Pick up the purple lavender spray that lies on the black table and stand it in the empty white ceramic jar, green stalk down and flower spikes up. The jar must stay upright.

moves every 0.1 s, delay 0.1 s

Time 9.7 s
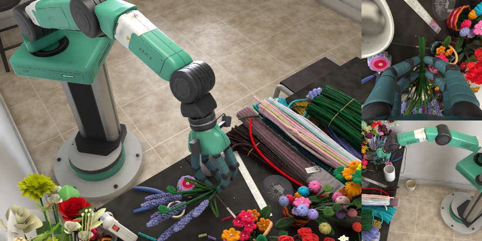C549 R522661343526585453575452455005t518490646i518511646m482514646r482486646e450599420

R501467519477487510500
R501472520476486510500
R500476521476486509500
R500481520477486509500
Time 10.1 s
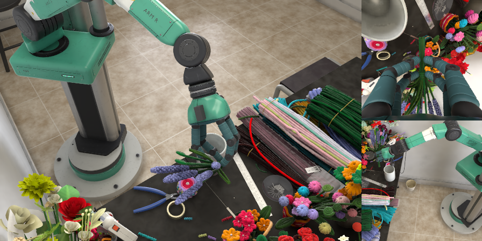C549 R523648350526570433587453485005t518490646i518511646m482514646r482486646e448582432

R501484519477487510500
R501487519477487510500
R501489520477487510500
R500492519476486509500
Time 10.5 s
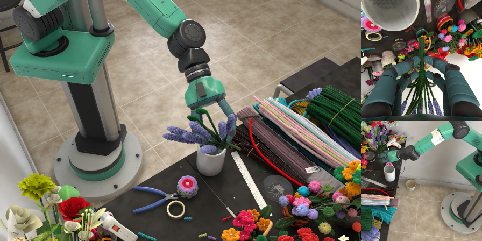C549 R523642357532551420592464515005t518490646i518511646m482514646r482486646e446574441

R500495518475486509500
R501499518476486509500t500507498m500491497r500509497
R501501517478487509500t500508497i500490496m500490496r500510496
R501505513481489508500i500489496m500489496r500511496
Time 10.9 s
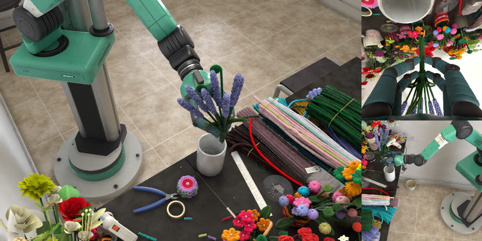C549 R523640364543528414590485540004t518491646i518511646m482514646r482487646e446572445

R501507509485491506500t500509496i500487495m500488495r500512495
R501508506490494504500t500510495i500486494m500486494r500514494
R500508503495497502500t500511495i500485494m500485494r500515494
R500506501498499500500
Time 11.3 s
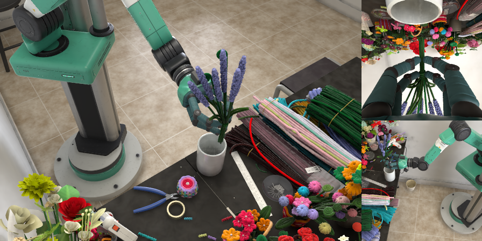C549 R523642368550516415586500551003t518491646i518510646m482513646r482487646e448574445

R500503500
hold
hold
R498504503
R496509505500500501500
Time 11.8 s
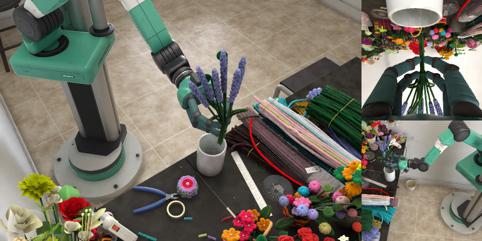C549 R523643368551515415586500552003t518491646i518510646m482513646r482488646e449575444

R496518506
R497524504
R498525503
R498521503
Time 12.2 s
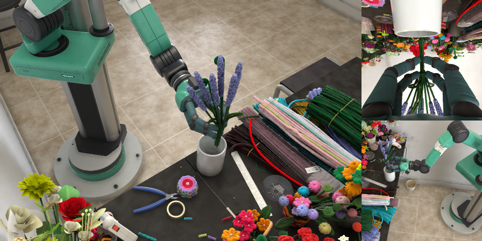C549 R522649370551516415586500552002t518492646i518510646m482513646r482488646e451578444

R498516503
R499510502
R500505501
R500501500
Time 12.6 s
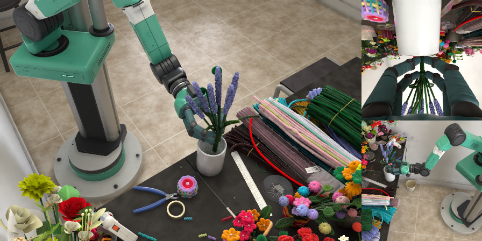C549 R521656371551516415586501552002t518492646i518510646m482513646r482489646e454582442

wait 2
Rt500496499i500503500m500490497r500510496
Rt500492502i500504501
Rt500490503i500507502m500490496
Rt500490503i500507502
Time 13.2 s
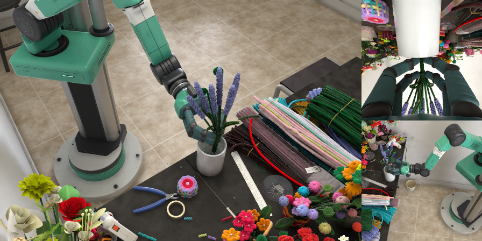C549 R521656371551516415586500552007t518488646i518511646m482513646r482489646e454582442

Rt500489502i500507502
Rt500489502i500507502m500493498r500508497
Rt500489502i500507502
Rt500489501i500507502
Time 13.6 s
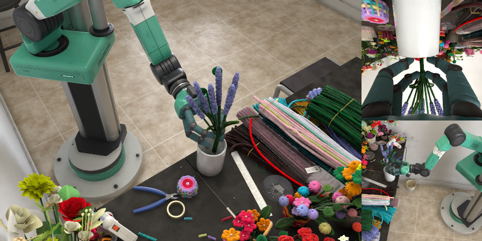C549 R521656371551516415586500552028t518475650i518519649m482513646r482489646e454582442

Rt500489501i500507501m500493497
Rt500489500i500507501
Rt500489500i500507501m500492497r500507497
hold
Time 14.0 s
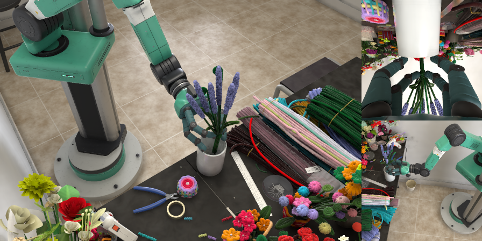C549 R521656371551516415586500552050t518461651i518527651m482513646r482489646e454582442

hold
Rt500498498i500503499
Rt500489498i500508500
hold
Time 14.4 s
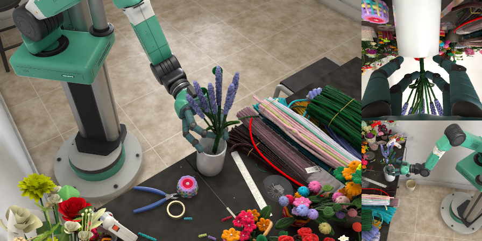C549 R521656371551516415586500552062t518454650i518532651m482513646r482488646e454582442

Rt500489498i500508500
Rt500489498i500508500
Rt500489497i500508500
Rt500489497i500508500
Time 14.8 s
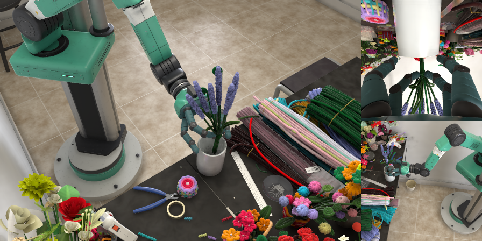C549 R521656371551516415586500552085t518440648i518541651m482513646r482488646e454582442

Rt500490497i500508499
Ri500508499
Rt500495499i500508499
hold
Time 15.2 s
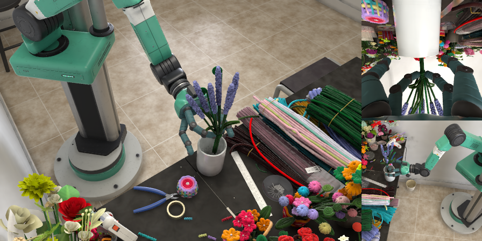C549 R521656371551516415586500552107t518427645i518551651m482513646r482488646e454582442

hold
hold
R500503500
R499507501
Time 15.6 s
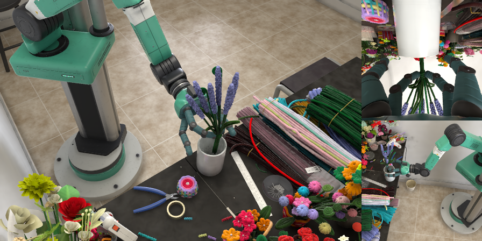C549 R521656371551516415586500552115t518425644i518556650m482513646r482488646e454582442

R499512502
R499515502500499500500
R499517502
R499515502
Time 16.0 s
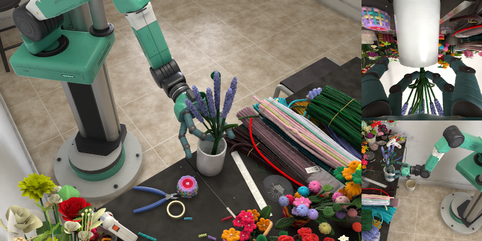C549 R521661371551516416585500552115t518425644i518556650m482513646r482488646e456585442

R499512502
R499508501
hold
hold
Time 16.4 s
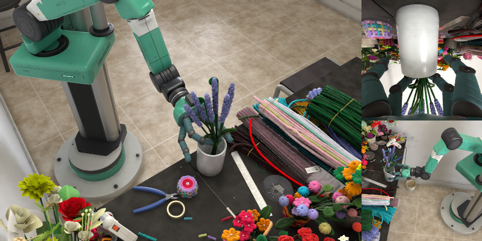C549 R521665372552516416585500552115t518425644i518556650m482513646r482488646e458588441

R500500500
hold
hold
Rt500498499i500504499m500496498r500504498
Rt500499500i500499500m500499500r500501500
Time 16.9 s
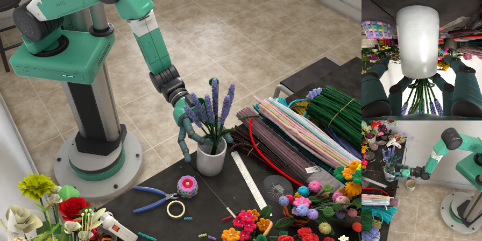C549 R521666372552516416585500552115t518425644i518556650m482513646r482488646e458588441

Rt500498499i500502500m500502500r500498500
Rt500497499i500503501m500504500r500496500
Rt500495500i500509500m500517500r500483500
Rt500498502i500511499m500534500r500465500
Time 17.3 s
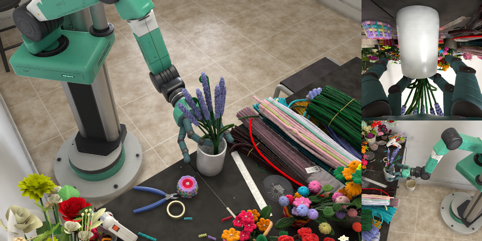C549 R521666372552516416585500552122t518422643i518560650m482516646r482485646e458588441

Rt500506503i500510497m500541500r500457500
Rt500512502i500508497m500532499r500465499
Rt500515502i500503498m500518499r500481499
Rt500512500i500499498
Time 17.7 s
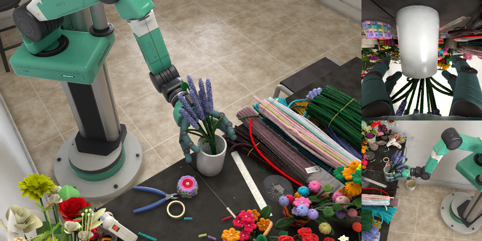C549 R521665372552516416585500552126t518429646i518571648m482557647r482442647e458588441

R499500503t500508500i500494499r500499500
R496500507i500493499
R491500515i500493500
R485499525i500495500
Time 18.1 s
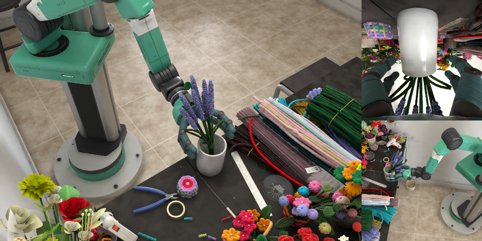C549 R520665374552516416585500552110t518439646i518564647m482561647r482439646e458588441

R480499534
R476498542
R473498545
R472497546
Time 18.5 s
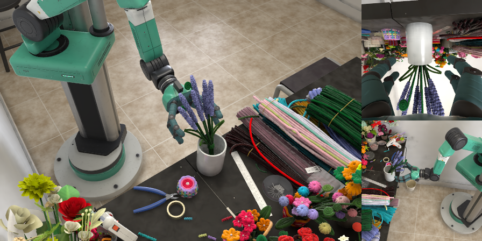C549 R511665387552516416585500552106t518439646i518561647m482561647r482439646e458584448

R474496543
R477496539
R481496531
R487497521
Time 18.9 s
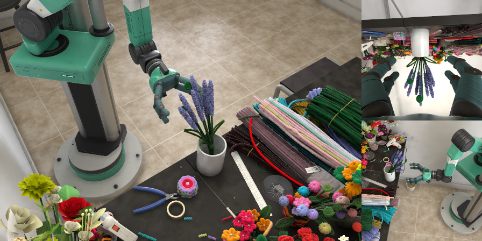C549 R501664404552516416585500553106t518439646i518561647m482561647r482439646e458579458

R493498511
hold
hold
R500500500
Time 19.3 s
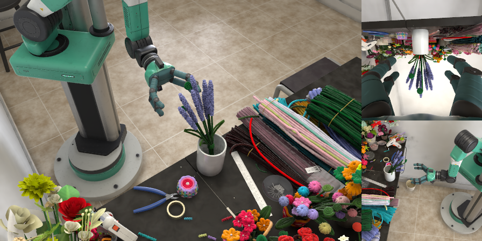C549 R499663408552516416585500552106t518439646i518561647m482561647r482439646e458578463

hold
hold
hold
hold
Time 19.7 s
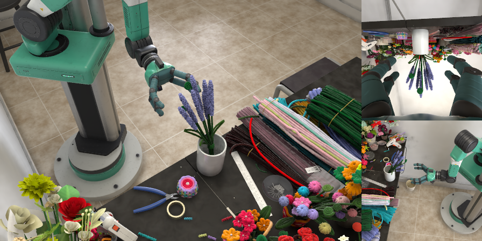C549 R499663408552516416585500552106t518439646i518561647m482561647r482439646e458578463

hold
hold
hold
hold
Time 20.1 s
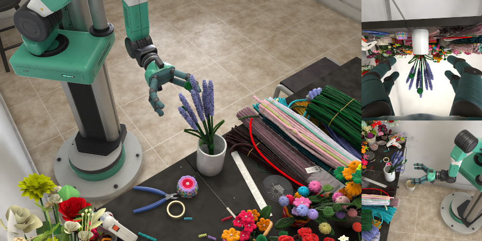C549 R499663408552516416585500552106t518439646i518561647m482561647r482439646e458578463

done
